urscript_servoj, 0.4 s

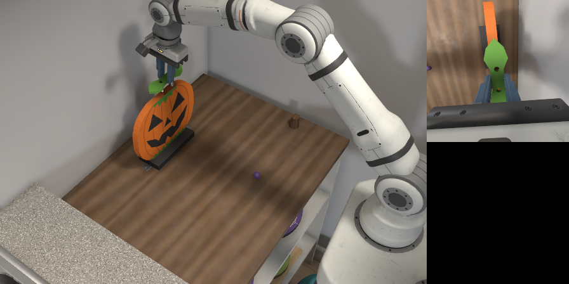R joints 7 42 65 0 67 90, 739 -79 274, 10 -1 -99, 99 -11 10, 22. Torso joints 506. Base. Camera 106 820 1168, 32 -60 -73, -88 -48 0
servoj([0.1150, 0.7340, 1.1314, -0.0017, 1.1752, 1.5673])
rq_move(205)
set_torso([0.506])
set_base([0.000, 0.000, 0.0000])

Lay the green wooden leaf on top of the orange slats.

servoj([0.1163, 0.7435, 1.1685, -0.0026, 1.1288, 1.5752])
rq_move(225)
